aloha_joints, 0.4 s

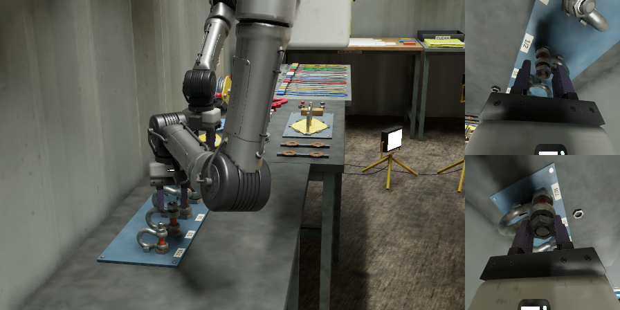R joints 71 55 -129 121 44 -54 -172, 294 -281 131, 0 0 -100, -98 21 0, 38. L joints 6 12 -53 105 12 -99 161, 294 25 88, 0 0 -100, 96 29 0, 40. Torso joints 761. Base. Camera -77 1221 597, 18 -94 -31, -98 -18 -2
[0.105, 0.205, -0.917, 1.827, 0.208, -1.723, 2.815, 0.43, 1.241, 0.963, -2.258, 2.117, 0.774, -0.934, -3.001, 0.40, 0.761, 0.000, 0.000, 0.000]

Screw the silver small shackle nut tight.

[0.104, 0.207, -0.917, 1.829, 0.209, -1.723, 2.815, 0.01, 1.240, 0.962, -2.258, 2.114, 0.775, -0.932, -3.002, 0.00, 0.761, 0.000, 0.000, 0.000]
